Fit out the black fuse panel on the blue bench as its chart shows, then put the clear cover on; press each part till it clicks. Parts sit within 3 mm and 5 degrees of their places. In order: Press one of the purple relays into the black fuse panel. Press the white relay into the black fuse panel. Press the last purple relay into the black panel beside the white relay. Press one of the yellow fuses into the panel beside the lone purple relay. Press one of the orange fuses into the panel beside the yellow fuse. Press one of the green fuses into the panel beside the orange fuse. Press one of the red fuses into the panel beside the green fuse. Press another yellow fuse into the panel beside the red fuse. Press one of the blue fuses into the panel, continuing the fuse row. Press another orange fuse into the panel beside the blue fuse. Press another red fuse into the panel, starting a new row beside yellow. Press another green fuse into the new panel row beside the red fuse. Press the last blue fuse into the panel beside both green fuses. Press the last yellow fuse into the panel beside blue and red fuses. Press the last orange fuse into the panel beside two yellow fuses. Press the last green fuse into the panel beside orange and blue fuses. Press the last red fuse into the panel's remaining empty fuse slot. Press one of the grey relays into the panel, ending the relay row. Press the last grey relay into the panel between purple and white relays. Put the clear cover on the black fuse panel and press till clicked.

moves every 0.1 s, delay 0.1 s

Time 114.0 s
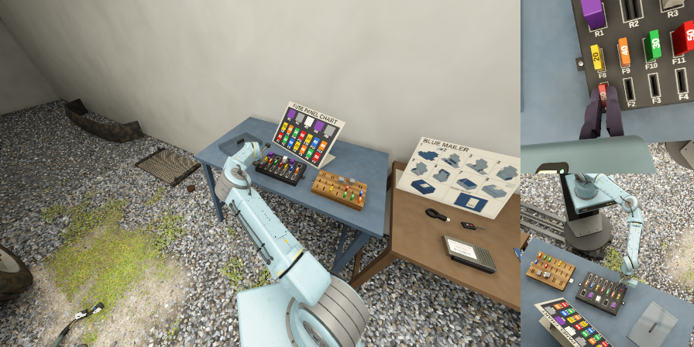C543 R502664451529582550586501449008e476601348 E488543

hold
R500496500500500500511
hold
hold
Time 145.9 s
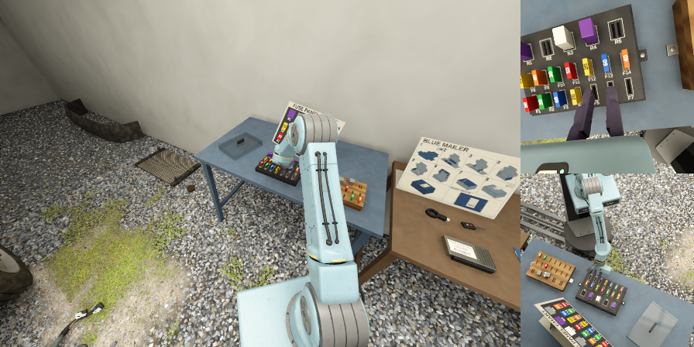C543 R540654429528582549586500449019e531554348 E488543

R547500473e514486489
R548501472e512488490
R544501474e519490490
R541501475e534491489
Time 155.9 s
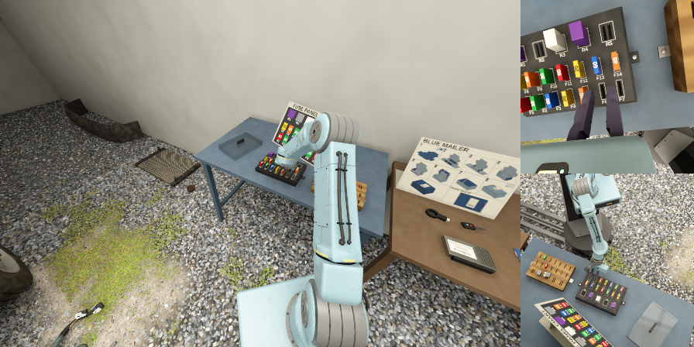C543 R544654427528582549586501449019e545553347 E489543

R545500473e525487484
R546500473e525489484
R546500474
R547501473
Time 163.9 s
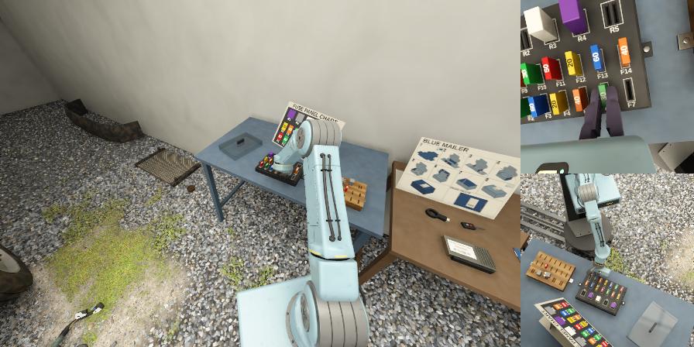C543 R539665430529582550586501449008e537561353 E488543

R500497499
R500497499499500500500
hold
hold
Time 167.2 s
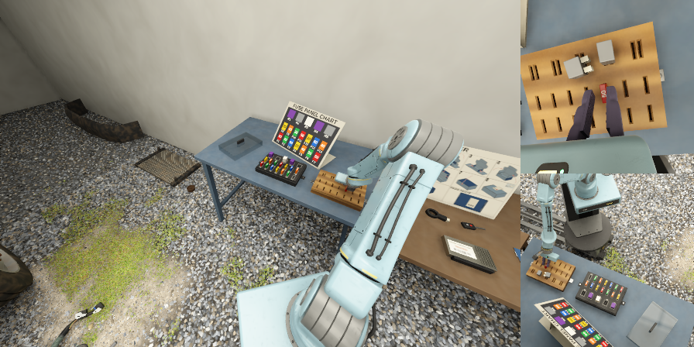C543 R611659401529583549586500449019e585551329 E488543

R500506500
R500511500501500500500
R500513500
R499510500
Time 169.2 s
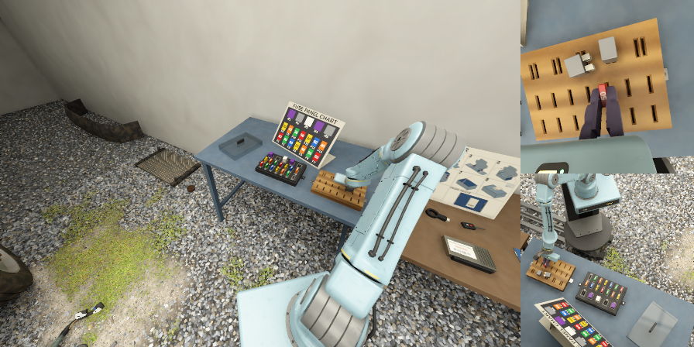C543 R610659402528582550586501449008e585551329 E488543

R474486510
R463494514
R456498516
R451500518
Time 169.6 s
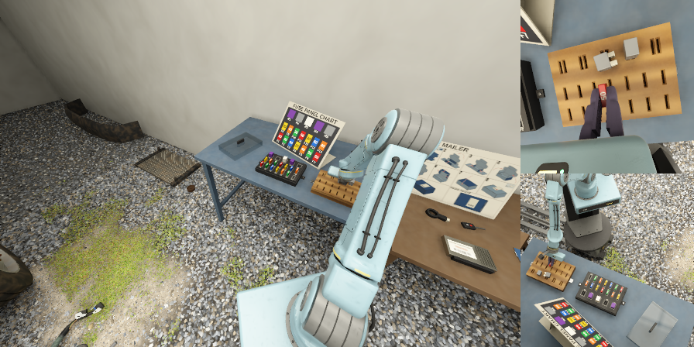C543 R600652406528582549586501449008e572546332 E489543

R452500517
R451500518
R452500518
R453500518
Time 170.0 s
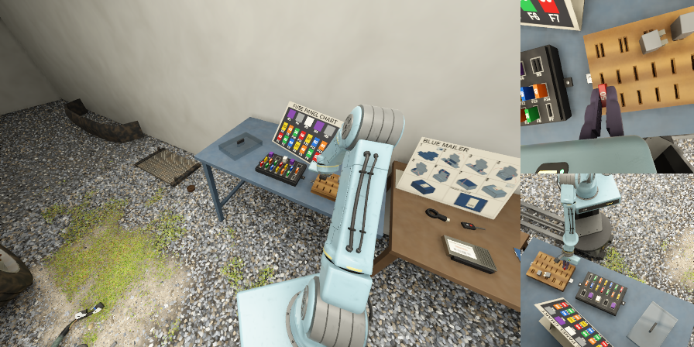C543 R578652413529582549586500449008e557546338 E488543

R452500518499499500500
R454501517
R457503516500500500500
R465507513
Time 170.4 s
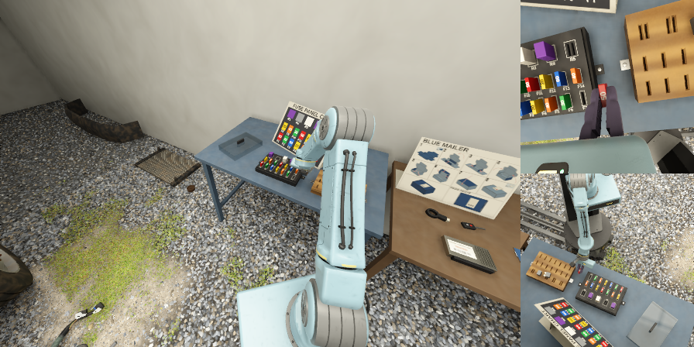C543 R558652421528583549586500450008e546548343 E488543

R474512509
R486514505
R494514502
R499511501
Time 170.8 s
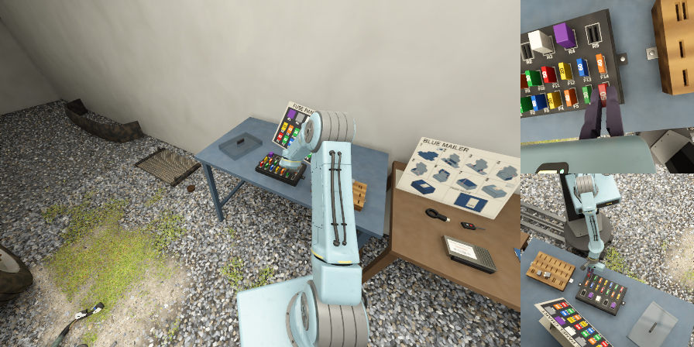C543 R546656425529582549586500449008e540553347 E488543

R501507500
R501503500
R500501500
hold
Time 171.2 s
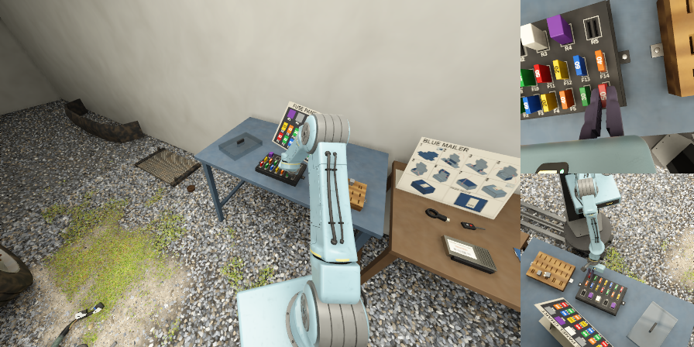C543 R546660425529582549586500450008e539555349 E488543

hold
R500502499
R500505499
R500508500
R500509500
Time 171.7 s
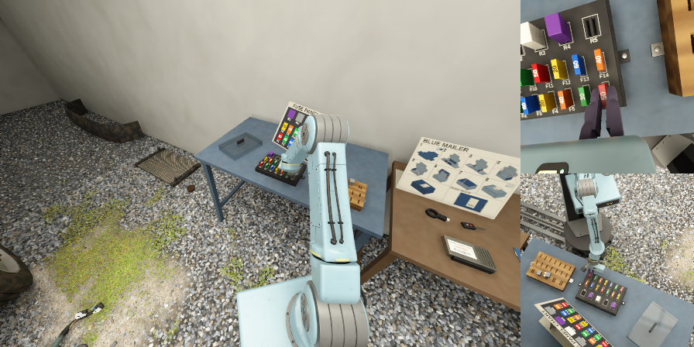C543 R546661425529582549586500449008e538555349 E488543

R500510500
R500512499
R500516500
R500519499
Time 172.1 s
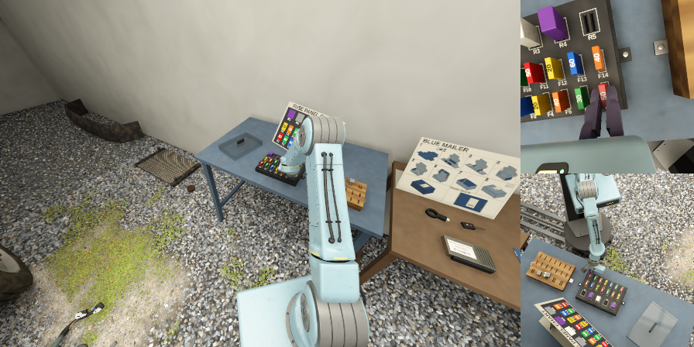C543 R546664426529582550586500449008e537557351 E488543

R500519500
R500516499
R500510499
R500504499
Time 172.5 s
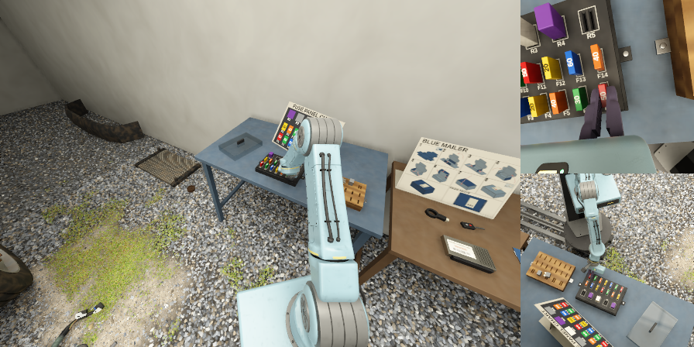C543 R546665426529581550586501449008e537558352 E488543

R500500499
R500497499
hold
hold
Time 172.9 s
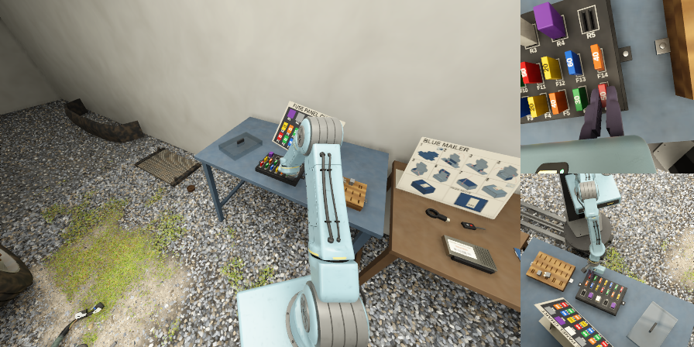C543 R546665425529582549586500449008e537558351 E488543

R500497499500500500511
hold
hold
hold
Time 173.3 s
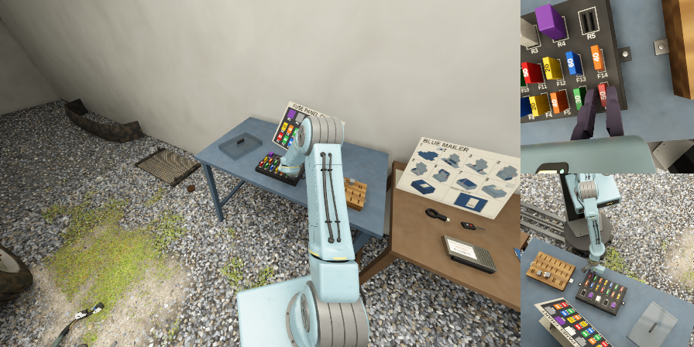C543 R546664425529582549586500449019e537557351 E488543

R500499500
R501490500
R503482499499502500518
R509481498497512502500
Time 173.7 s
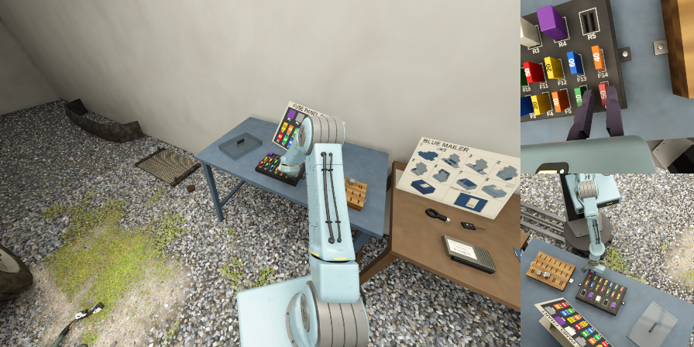C543 R546662425529582549586500450019e537556350 E488543

R515486498495523504500
R517493497494529506500
R517497496494531506500
R517499496495531507500
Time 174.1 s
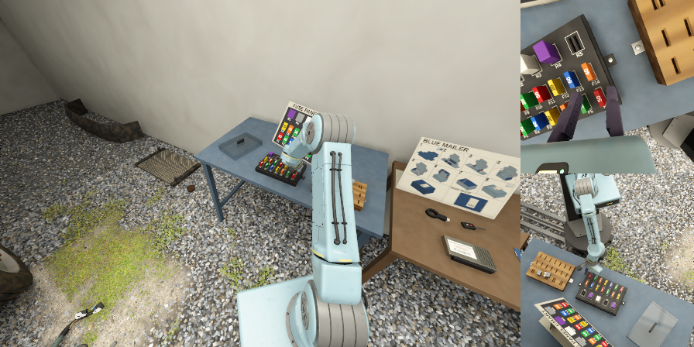C543 R552656424536587535569500427037e542555349 E488543

R516500496496531507500
R516500496497532507500
R514501497498531508500e514513507
R514501498499531508500e516513506
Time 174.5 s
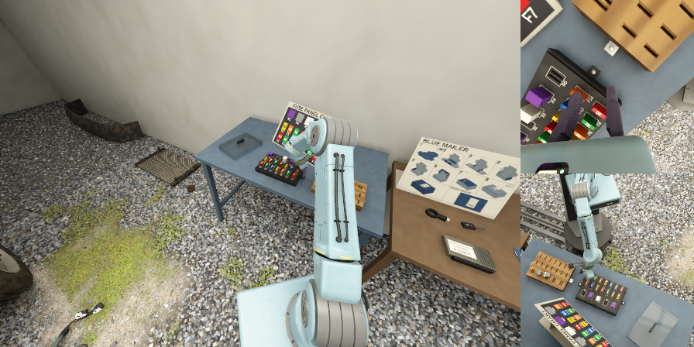C543 R558656422538592511528500404037e546560352 E488543

R514501498500531508500
R511501498500531508500
R511500498501531509500
R512500499503531508500
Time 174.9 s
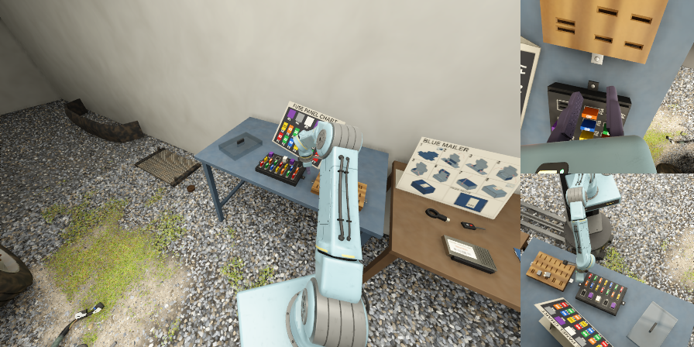C543 R564656421527596495481500402037e553565354 E489543

R511500499504530507500
R511500500504531507500
R511501500505530507500
R511501500506531506500
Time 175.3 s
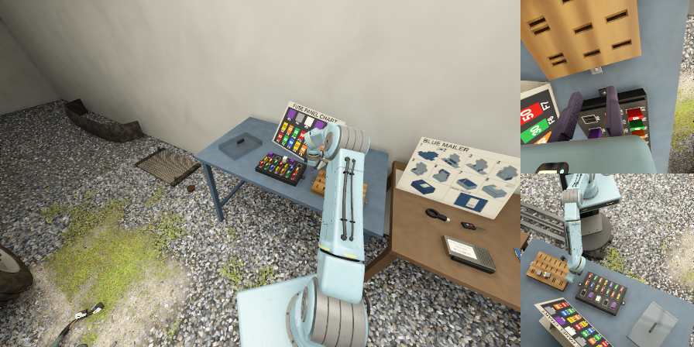C543 R568656421512599491439500421037e558567354 E488543

R511500500507531505500
R511500501507531504500
R511500501507530504500
R512500502508531503500
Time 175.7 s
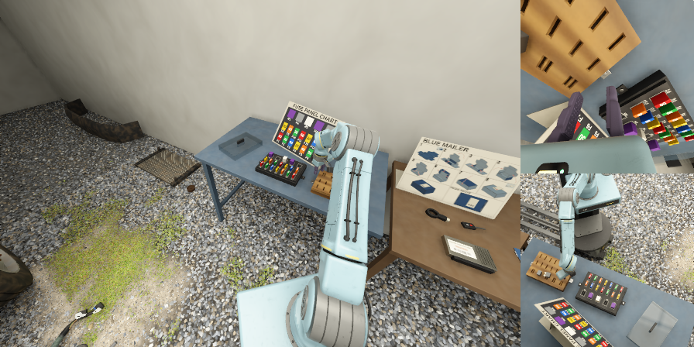C543 R573656421502600497410500456037e563565352 E488543

R513499501508531502500
R512500501508530500500
R512500501508530499500
R513499502508531499500
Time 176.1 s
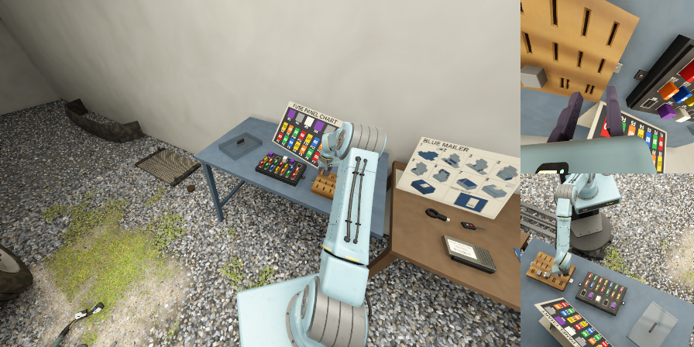C543 R579656422500600509400500502037e564562350 E489543

R514499501508531498500
R514500501508531497500
R514500501507531496500
R515500500507531495500
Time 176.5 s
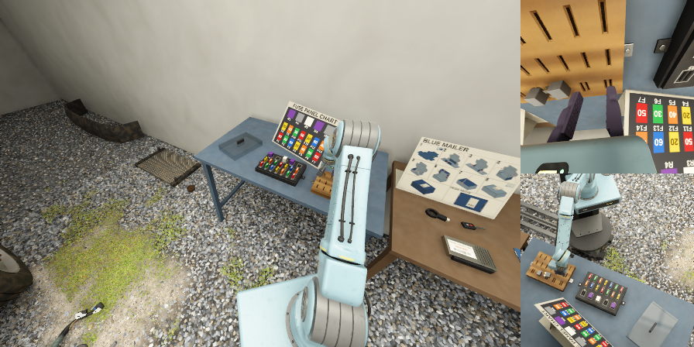C543 R585656422510598519412500547037e559559349 E488543

R515499499506530494500
R515499499505531494500
R516500500505531494500
R516500499504530493500
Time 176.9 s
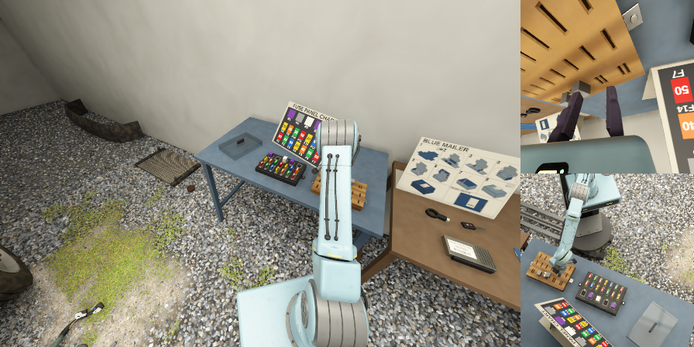C543 R591656422527594519443500582037e547561353 E488543

R517499498503531492500
R517499498502531492500
R518500497501531492500
R519502496500531491500
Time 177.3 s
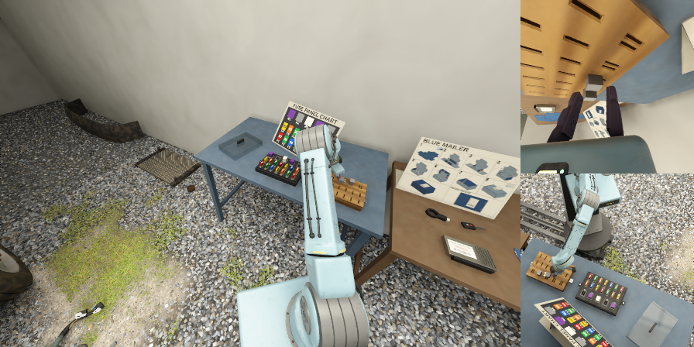C543 R599655421544590507485500599037e536570359 E488543

R518503496499530492500
R516505497498526493500
R515507497498521495500
R509509498499512497500
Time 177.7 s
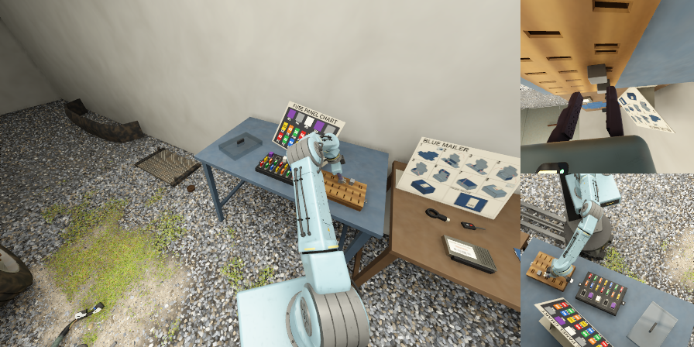C543 R606656420553583484529500596037e535586365 E489543

R504506499
R500503500
R500502500
hold
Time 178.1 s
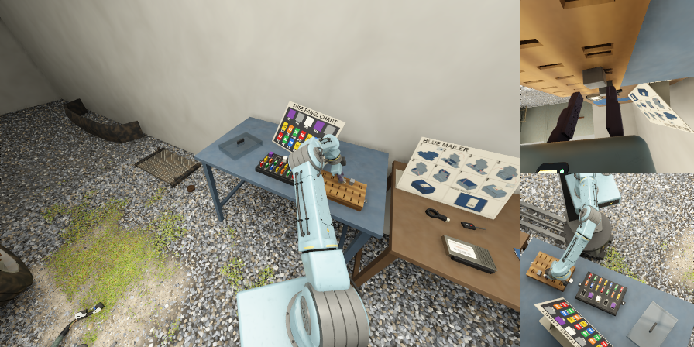C543 R609659419553582478539500592037e537591367 E489543

hold
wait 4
R500505501500501500500
R500511502
R500513501
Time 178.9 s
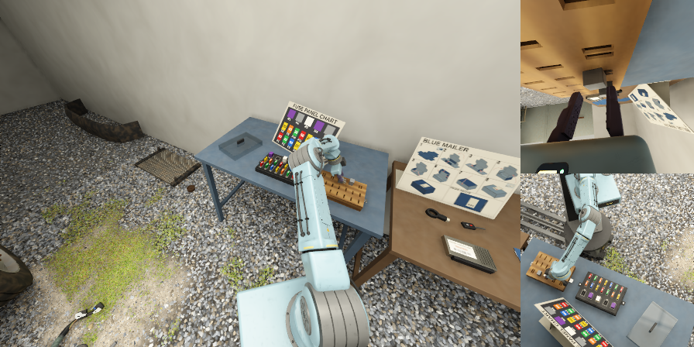C543 R609660420553582478539500592037e537592367 E488543

R500511500
R499508499
R499504498500500500463
hold
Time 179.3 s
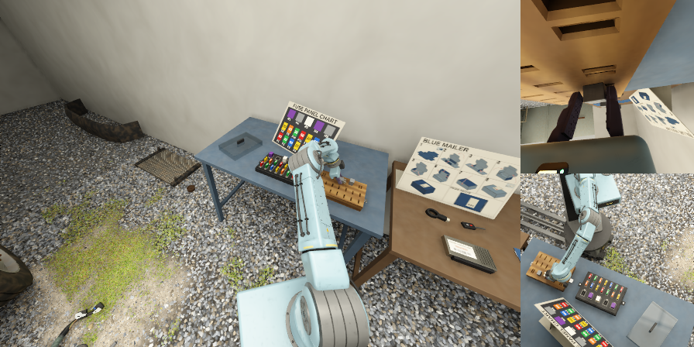C543 R609665419553582477540500592037e538595368 E488543

R500500500
hold
hold
hold
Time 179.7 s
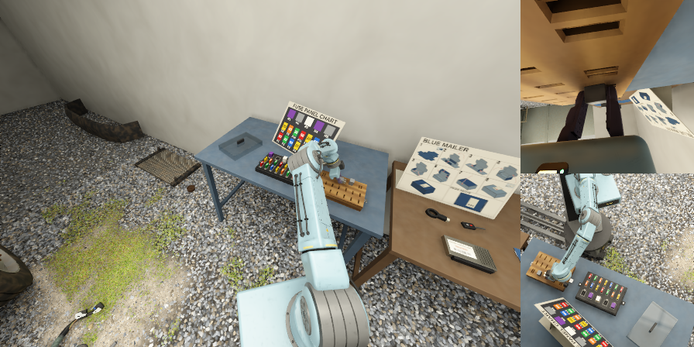C543 R608665419553582477540500592027e537595368 E488543

R500499500
R500492500
R499484500500500501500
R493481504502501505500
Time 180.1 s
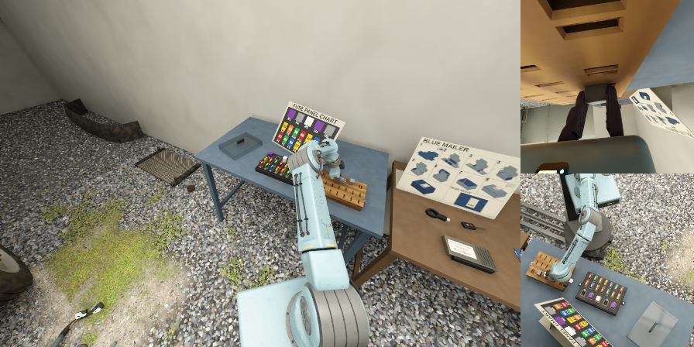C543 R608663419553582477540500592027e537594368 E488543

R486484509504501510500
R476490516508502518500
R468496521511503526500
R465500522513502529500
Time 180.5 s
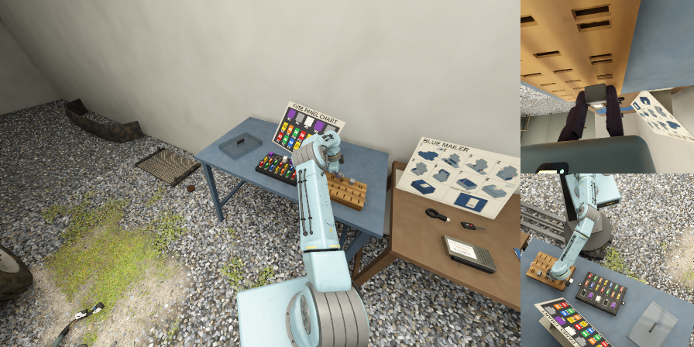C543 R602657423539590482541500591027e541587366 E489543

R465500522514502530500
R465500522514502530500
R467500522515503531500
R467500521515503530500
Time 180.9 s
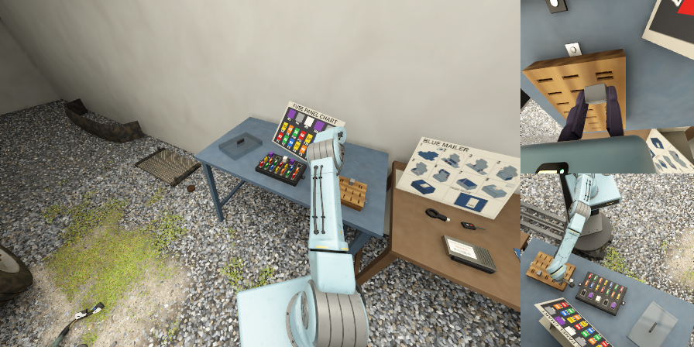C543 R587657433498600500544501590027e551583363 E489543

R467498521516503530500
R466497523516502530500
R467497523516502530500
R466498523515503528500
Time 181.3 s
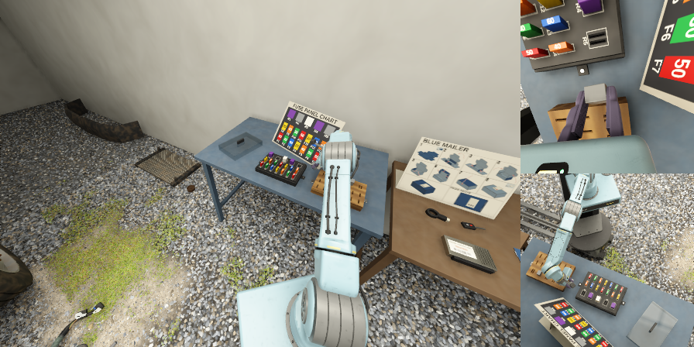C543 R573656442457587523548501588027e562583361 E489543

R468500521514503524500
R475503517510502518500
R485507511506501511500
R492507506503500505500
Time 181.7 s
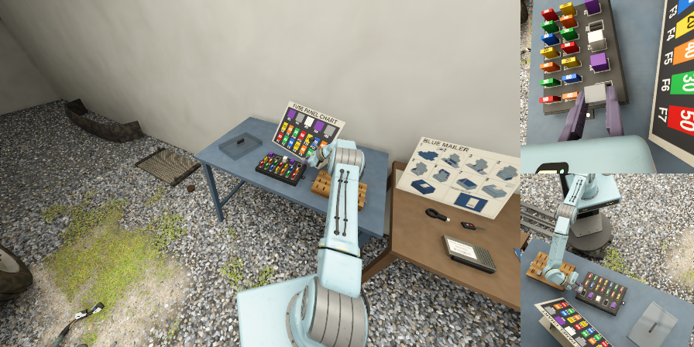C543 R560656451432562539550501586027e568590362 E489543

R497506502
R500504500
hold
hold
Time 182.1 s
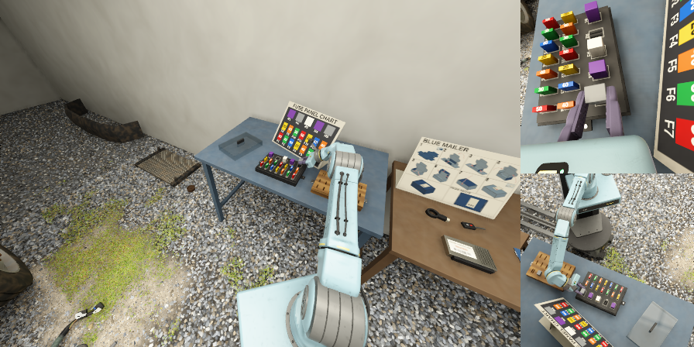C543 R558658452429558540550501586027e569594362 E488543

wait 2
R500504500
R500508500
R500509500
R500508500
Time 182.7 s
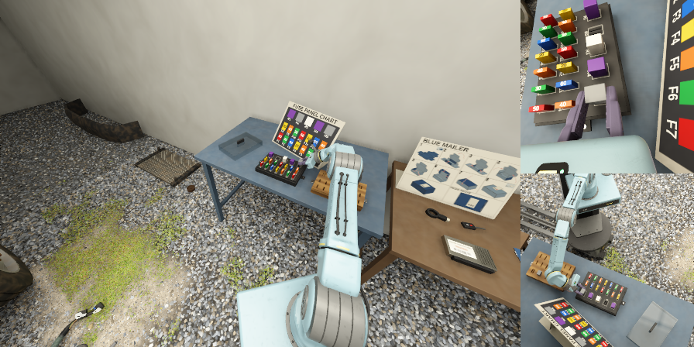C543 R558660452429558540550501586027e569595363 E488543

R500510499
R501514499500500499500
R501522499
R501527499
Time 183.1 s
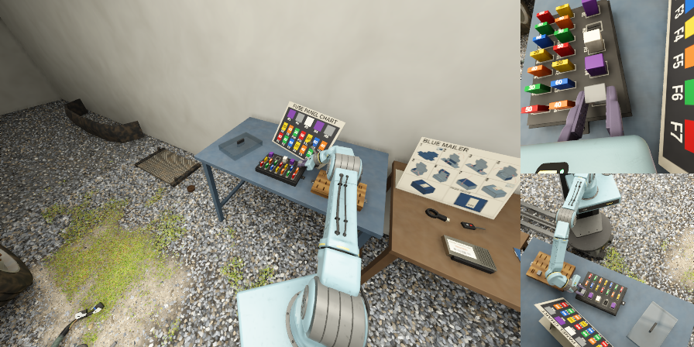C543 R558663452428556541550501586027e570597363 E488543

R500528499499500498500
R501524499
R501516499
R501507499
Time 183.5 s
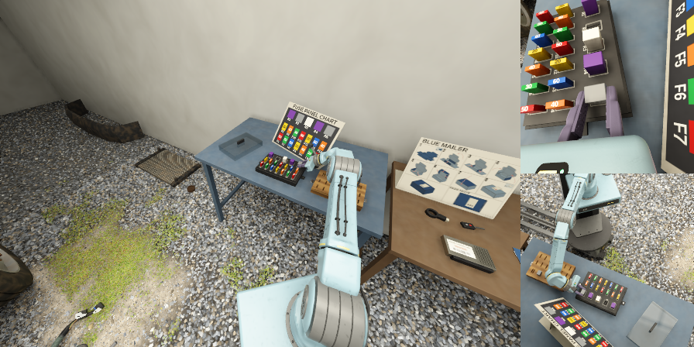C543 R558664453427555542551502586027e571599364 E488543

R500504499
hold
R501504499
hold
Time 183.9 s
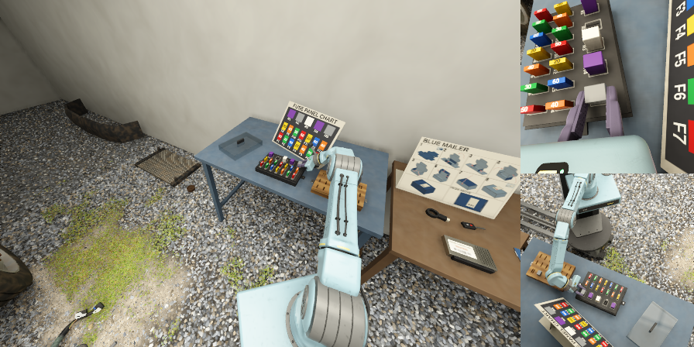C543 R558664452428556542551501586027e570597363 E488543

hold
R501501499
R501498499
hold
R501497499
hold
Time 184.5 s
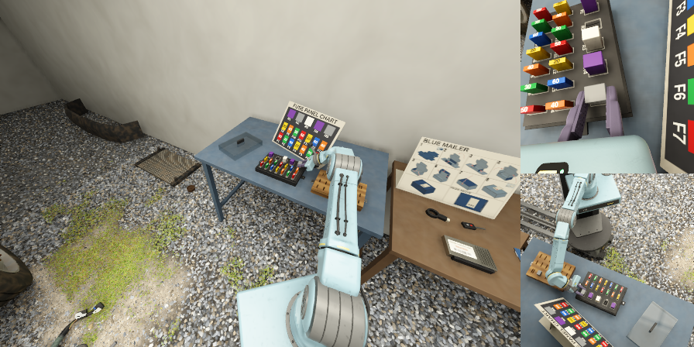C543 R558664452429557541551501586027e570597363 E488543

hold
R501497499499500500510
R501497499499500500507
hold
hold
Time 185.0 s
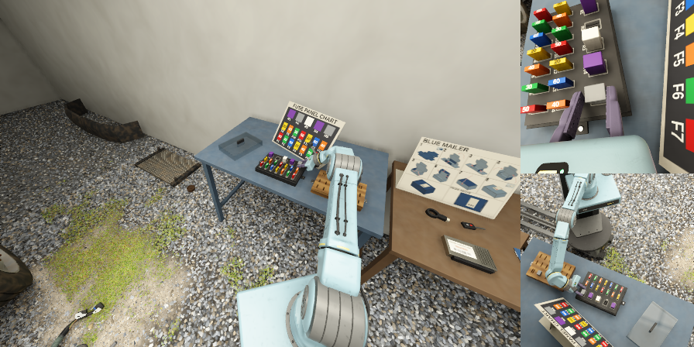C543 R558663452429557541551501586036e570596363 E488543

R500495500
R501485501
R504478499500502500500
R509479496500505499500
